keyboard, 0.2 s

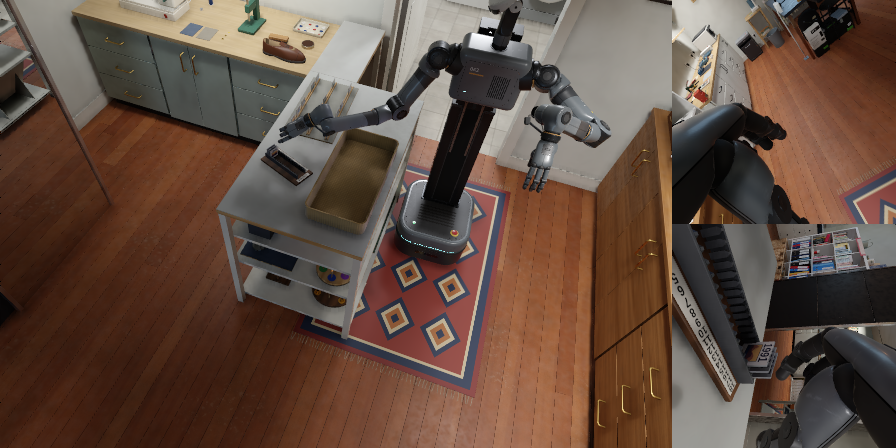R -152 1491 1635, -58 71 40, -67 -13 -73, 36, tips 17 10 124, 27 82 125, 6 44 74, -13 40 66. L 766 1203 1167, 0 100 0, 29 0 96, 96, tips 17 13 122, 29 -106 123, 6 -107 125, -18 -107 121. Base. Camera 1583, 4 79 61, 100 -6 0

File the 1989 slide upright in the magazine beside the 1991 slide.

R> d30 w37 q6 x1
